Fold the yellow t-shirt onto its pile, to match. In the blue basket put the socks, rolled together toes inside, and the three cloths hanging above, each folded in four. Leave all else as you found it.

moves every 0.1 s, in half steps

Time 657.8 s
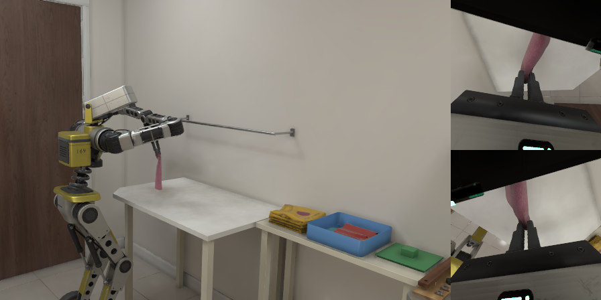C509 R408599815528596509591471529008e438553755 L401598839528595510409530470009e327539873

R513458539502462496500 L484456529500462496500
R509462547502462496500 L478462532500462496500
R506466551502462496500 L473468536502464496500
R504474552502464496500 L471476538502468498500
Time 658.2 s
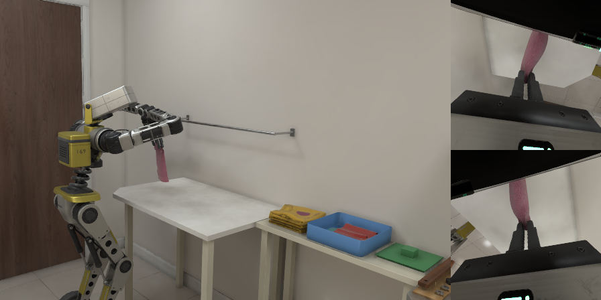C509 R409591825526595517579468552008e436551757 L396591846527594519422533447008e321534873

R502480550502468496500 L471482536502470498500
R499488544502476498500 L474490530502476498500e474486504
R497494534502482498500 L478496524502482498500e480490503
R499498518 L489498515500488500500e488496501
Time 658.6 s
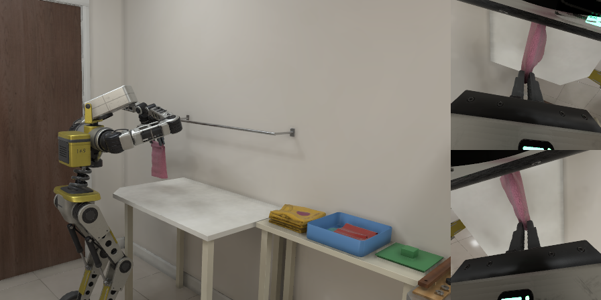C509 R409589834525594523569467564008e435551762 L391589852525594524432535436008e315531874

R500500506500496500500
hold
hold
hold
